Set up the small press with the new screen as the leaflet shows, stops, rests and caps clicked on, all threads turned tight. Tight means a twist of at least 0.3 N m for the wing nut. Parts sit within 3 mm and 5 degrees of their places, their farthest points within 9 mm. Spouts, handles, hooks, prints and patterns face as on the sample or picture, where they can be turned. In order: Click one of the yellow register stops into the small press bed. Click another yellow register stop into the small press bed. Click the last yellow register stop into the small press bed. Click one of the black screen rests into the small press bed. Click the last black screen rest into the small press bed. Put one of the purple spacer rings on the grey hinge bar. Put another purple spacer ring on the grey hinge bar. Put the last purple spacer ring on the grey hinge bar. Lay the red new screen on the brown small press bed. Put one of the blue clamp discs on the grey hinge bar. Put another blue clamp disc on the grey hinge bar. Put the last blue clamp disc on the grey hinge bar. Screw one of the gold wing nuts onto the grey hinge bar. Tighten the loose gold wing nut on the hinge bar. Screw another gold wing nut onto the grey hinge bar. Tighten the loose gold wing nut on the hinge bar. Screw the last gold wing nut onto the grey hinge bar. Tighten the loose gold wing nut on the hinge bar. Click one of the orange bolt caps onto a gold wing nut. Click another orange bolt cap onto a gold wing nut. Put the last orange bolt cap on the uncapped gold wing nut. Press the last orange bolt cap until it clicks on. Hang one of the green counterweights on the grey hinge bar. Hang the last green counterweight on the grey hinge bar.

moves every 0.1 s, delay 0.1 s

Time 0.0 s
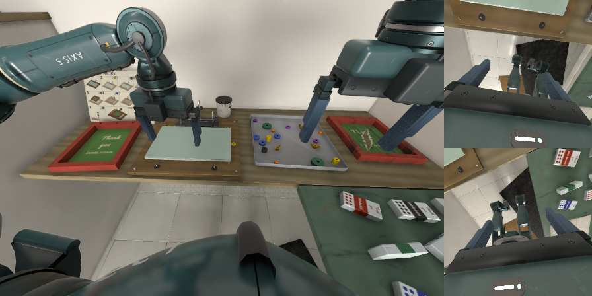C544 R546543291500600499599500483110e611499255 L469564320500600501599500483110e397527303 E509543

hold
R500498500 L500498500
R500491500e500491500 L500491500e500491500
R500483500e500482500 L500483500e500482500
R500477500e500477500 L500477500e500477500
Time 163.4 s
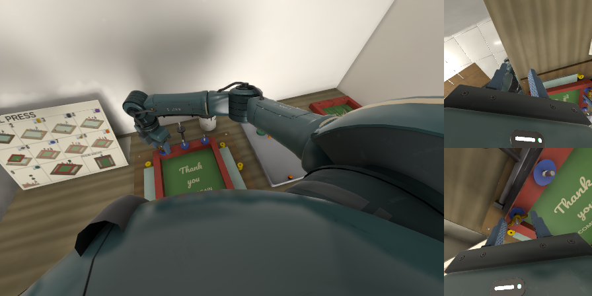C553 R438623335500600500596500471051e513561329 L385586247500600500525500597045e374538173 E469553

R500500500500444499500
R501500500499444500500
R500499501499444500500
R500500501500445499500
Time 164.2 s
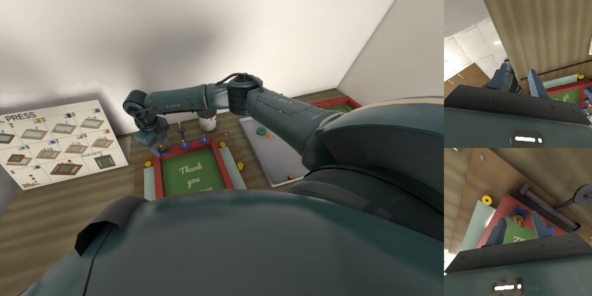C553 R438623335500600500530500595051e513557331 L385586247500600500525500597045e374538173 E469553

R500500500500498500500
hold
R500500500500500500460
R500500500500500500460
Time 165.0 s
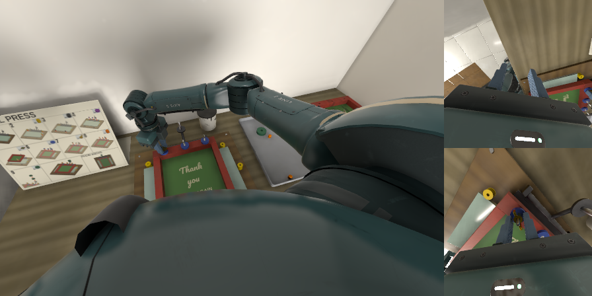C553 R438623335500600500526500597017e513557331 L385586247500600500525500597045e374538173 E469553

R500500500500501500500
R501500500500513500500
R501501500500529500500
R501501500500542500500
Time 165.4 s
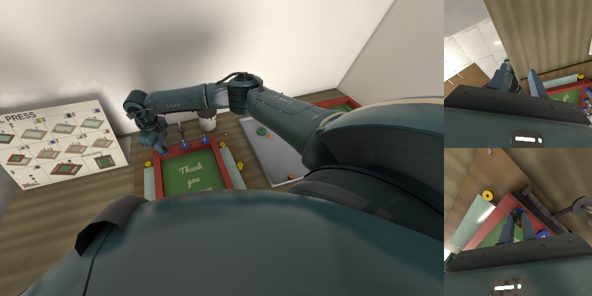C553 R438623335500600500533500594016e513557331 L385586247500600500525500597045e374538173 E469553

R501501500500551500500e501508498
R501501499500555500500
R501501499500556501500
R501501499500556501500
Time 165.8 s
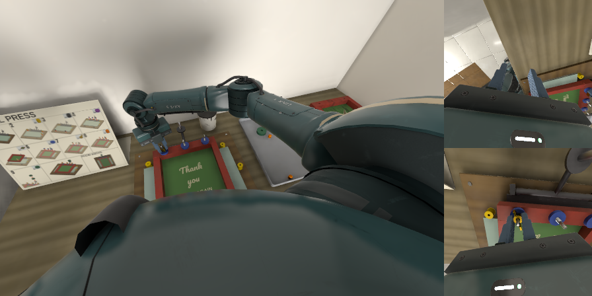C553 R438623335500600500591500541016e513560330 L385586247500600500525500597045e374538173 E469553

R501501499500556500500
R501501499500556500500
R501501499500556500500
R501501499500557501500
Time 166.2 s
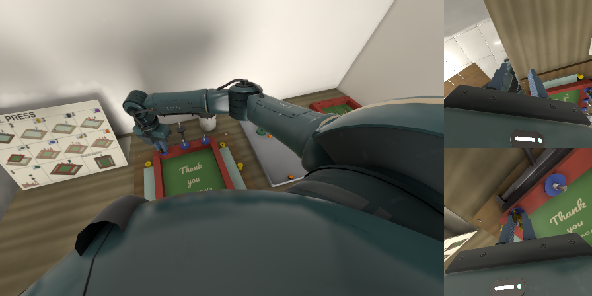C553 R438623335500600500596500471016e513561329 L385586247500600500525500597045e374538173 E469553

R500501499500556501500e501511496
R500501499500556501500
R500501499500556501500
R500501499500556500500
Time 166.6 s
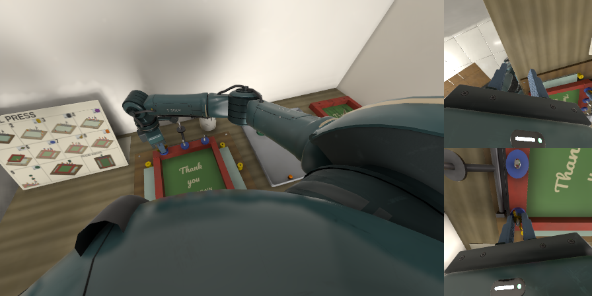C553 R438623335500600500533500406016e513565327 L385586247500600500525500597045e374538173 E469553

R500501499500556500500
R500501499501556501500
R500501500501556501500
R501501500500556500500
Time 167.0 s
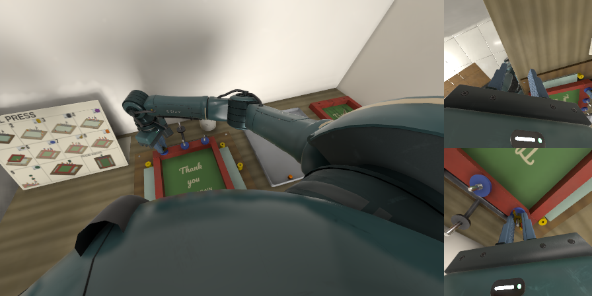C553 R438623335500600500452500412016e513568326 L385586247500600500525500597045e374538173 E469553

R501501500500556500500
R501501500500556500500
R501501500500556500500e499512493
R501501500500556500500
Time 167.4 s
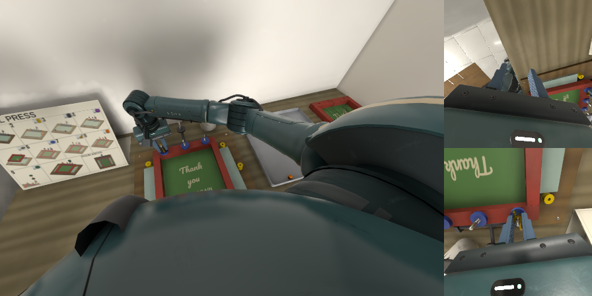C553 R438623336500600500406500466016e513570325 L385586247500600500525500597045e374538173 E469553

R501501500501556500500
R501501500501556500500
R501502500500556500500
R501502500500556501500
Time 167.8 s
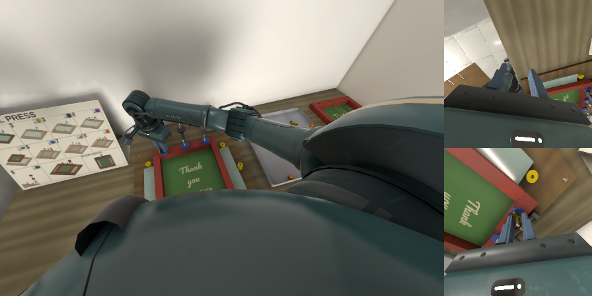C553 R438623336500600500411500546016e512575322 L385586247500600500525500597045e374538173 E469553

R502502499500556500500
R502502499500553500500
R502502499501547500500
R502502499500530500500e498509492
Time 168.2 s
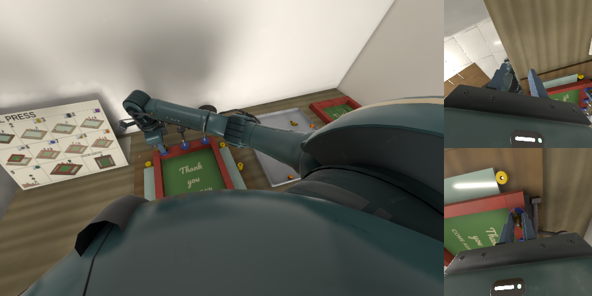C553 R438623335500600500481500598016e511579319 L385586247500600500525500597045e374538173 E469553

R502502499500512500500
hold
hold
R502502499500500499534
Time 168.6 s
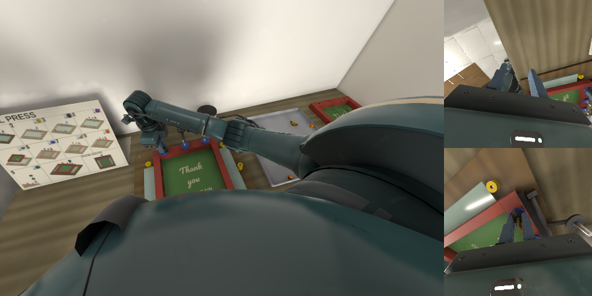C553 R438623336499600500500500600016e511581317 L385586247500600500525500597045e374538173 E469553

hold
hold
hold
hold
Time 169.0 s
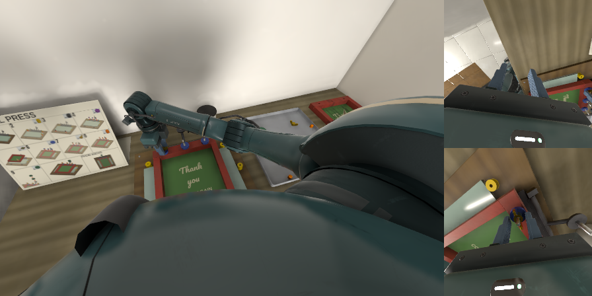C553 R439624335500600500500500600040e511581317 L385586247500600500525500597045e374538173 E469553

hold
R500499501500494500500
R499500501500479500500
R499500501500464500500
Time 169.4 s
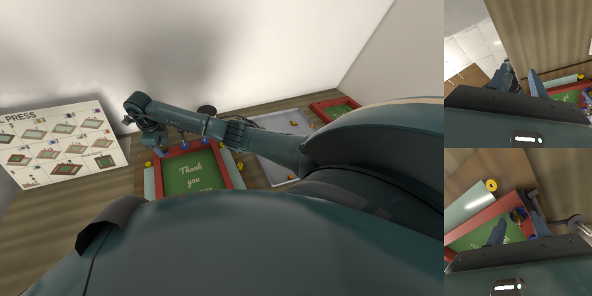C553 R439623335500600500493500600050e511580318 L385586247500600500525500597045e374538173 E469553

R500500500500453500500
R500499500500447500500
R499499500499445499500
R499499501499444499500
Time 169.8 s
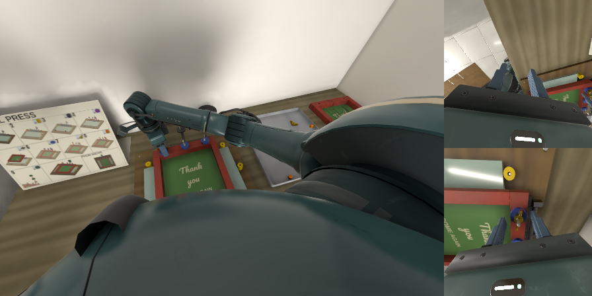C553 R439624335500600500437500578050e512577321 L385586247500600500525500597045e374538173 E469553

R499500500500444500500
R500500500500444500500
R500500500499445500500
R499500500499445500500
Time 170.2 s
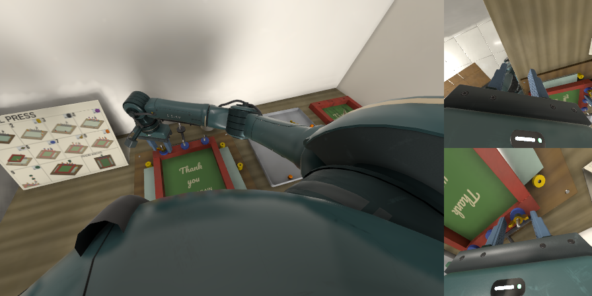C553 R438623335500600500400500496050e513572324 L385586247500600500525500597045e374538173 E469553

R499500500500444500500e500494504
R500500499500444500500
R500499499500444499500
R500499500500444499500
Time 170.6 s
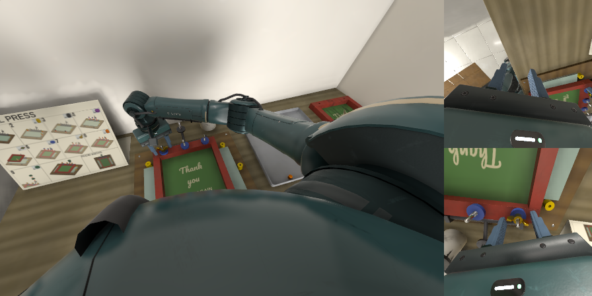C553 R438623335500600500428500431050e513569326 L385586247500600500525500597045e374538173 E469553

R500500500500445500500
R500500500499445500500
R500500499499444500500
R500500500500444499500
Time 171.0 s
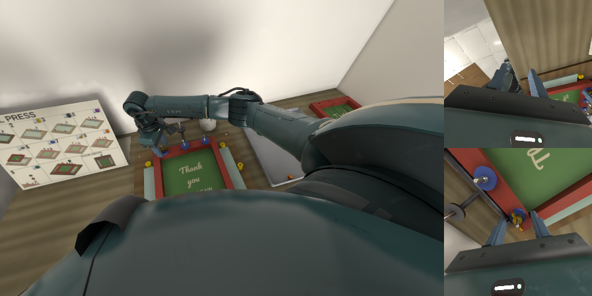C553 R438623335500600500512500401050e513565328 L385586247500600500525500597045e374538173 E469553

R500500500500444499500e500496501
R500499500500445500500
R501500499500445500500
R501500500500444499500
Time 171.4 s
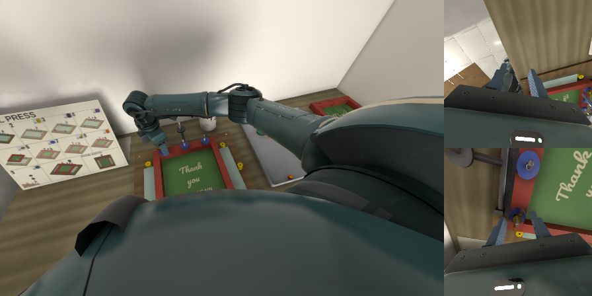C553 R438623335500600500575500434050e513563329 L385586247500600500525500597045e374538173 E469553

R500500500499444499500
R500500501500444499500
R501500501500444500500
R500500500500445500500
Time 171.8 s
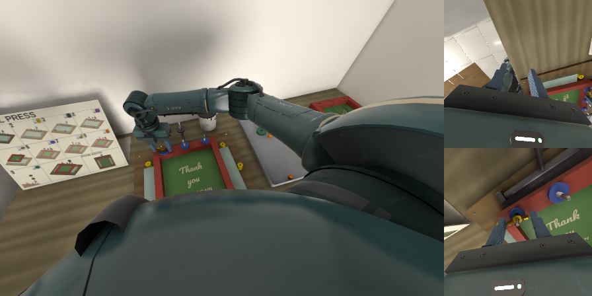C553 R439623335500600500599500510050e513560330 L385586247500600500525500597045e374538173 E469553

R500500500500445499500
R500500500500446499500
R500500501499450499500
R500500501500461500500
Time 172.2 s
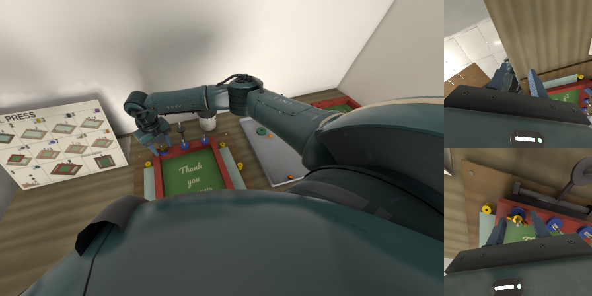C553 R439623335500600500553500585050e513557330 L385586247500600500525500597045e374538173 E469553

R500500500500479500500
hold
hold
R500500500500500500460
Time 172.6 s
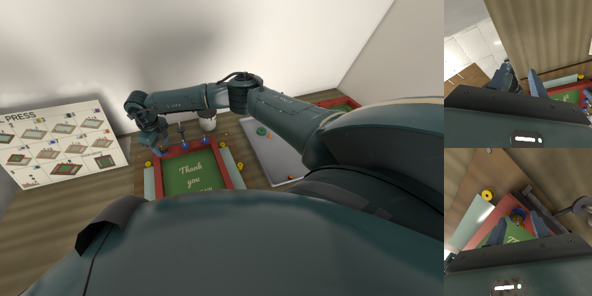C553 R439623335500600500528500596050e513557331 L385586247500600500525500597045e374538173 E469553

R500500500500500500460
R500500500500500500460
R500500500500500500462
hold
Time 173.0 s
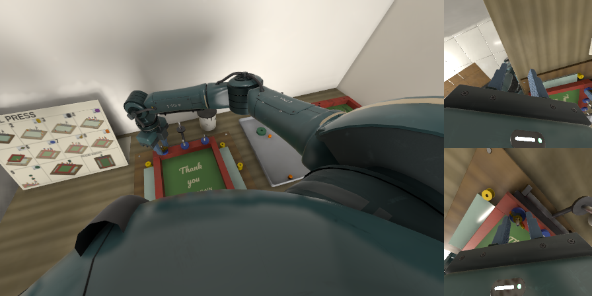C553 R439623335500600500528500596029e513557331 L385586247500600500525500597045e374538173 E469553

hold
R500500501500502500500
R500500500500514500500
R500500500500530500500e501507498
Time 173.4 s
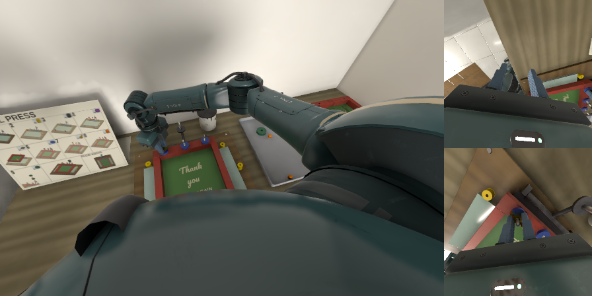C553 R439623335500600500531500595016e513557331 L385586247500600500525500597045e374538173 E469553

R500500500500545500500
R500500500500554500500
R500500500500558501500
R500500500501559501500
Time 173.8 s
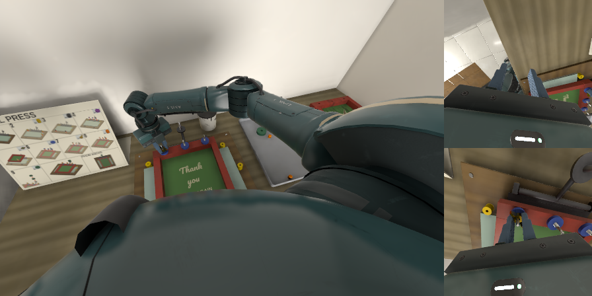C553 R439623335500600500585500553016e513560330 L385586247500600500525500597045e374538173 E469553

R500500500501559501500
R500500500500559501500
R500500500500559501500
R501500500500559501500
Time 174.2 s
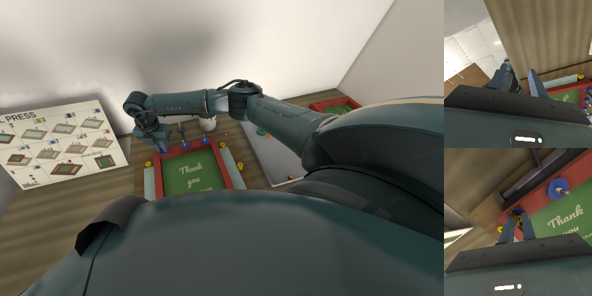C553 R438623335500600500595500469016e513562329 L385586247500600500525500597045e374538173 E469553

R501500500500559501500
R501500500500559500500
R501500500500559500500
R501500500501559500500e500510496
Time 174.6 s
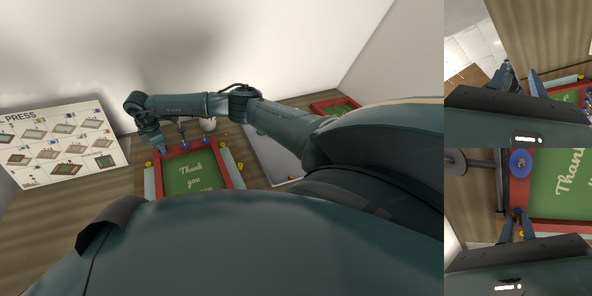C553 R438623335500600500538500407016e513564328 L385586247500600500525500597045e374538173 E469553

R501500500501559500500
R501501500501559500500
R501501500500559500500
R501501499500559500500
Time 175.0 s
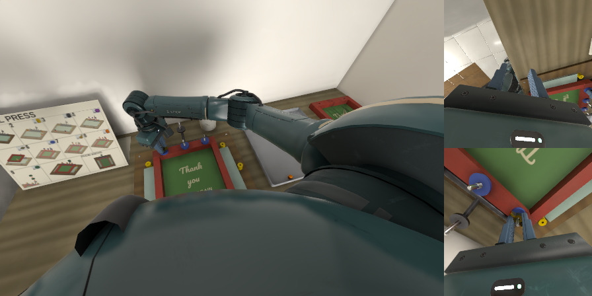C553 R438623335500600500453500412016e513568326 L385586247500600500525500597045e374538173 E469553

R501501499501559500500
R501501499501559500500
R501501499500559500500e499512493
R501501500500560501500
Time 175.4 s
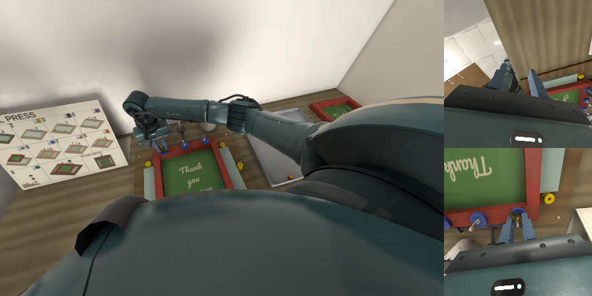C553 R438623335500600500403500477017e513572324 L385586247500600500525500597045e374538173 E469553

R501501500500562500500
R501501500500563500500
R501501500500560500500
R502501500501555500500
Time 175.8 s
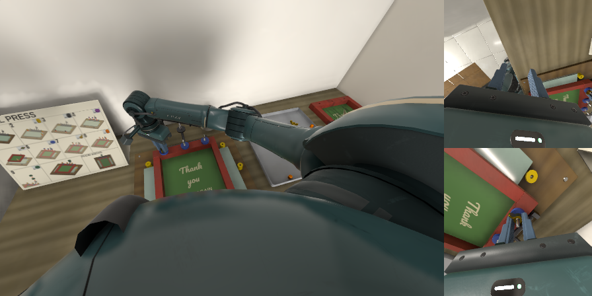C553 R438623335500600500412500548017e512575322 L385586247500600500525500597045e374538173 E469553

R502501500501540500500
R502501500500522500500
hold
hold
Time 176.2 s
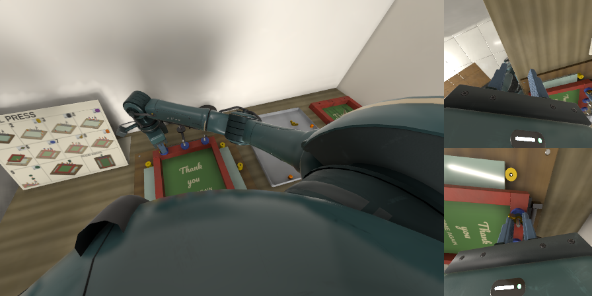C553 R438623335499600500442499581019e512577321 L385586247500600500525500597045e374538173 E469553

R502501500500510499519
hold
hold
hold
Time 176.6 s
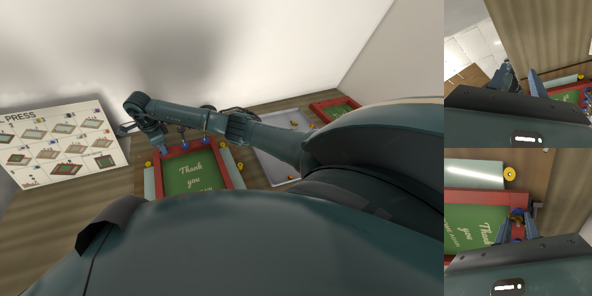C553 R439624335500600500447500585036e512577321 L385586247500600500525500597045e374538173 E469553

R499496500
R499487500
R501474500500498500500
R507459501500492500500e506482514
